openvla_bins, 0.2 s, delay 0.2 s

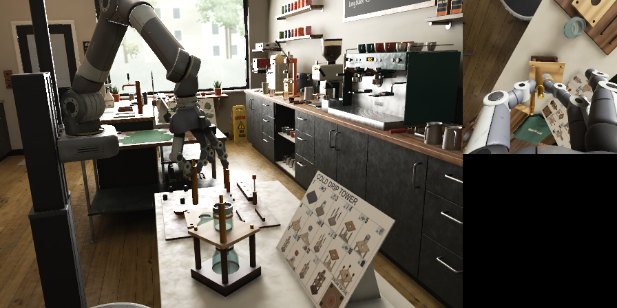R -108 38 1117, 7 96 28, 71 -25 66, 10, tips 0 -19 175, 30 95 176, 0 15 178, -30 95 177. Base. Camera 1427, -4 -97 -25

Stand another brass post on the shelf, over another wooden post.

128 142 131 128 128 128 0 128 128 128 128 128 128 128 128 128 128 128 128 128 128 128
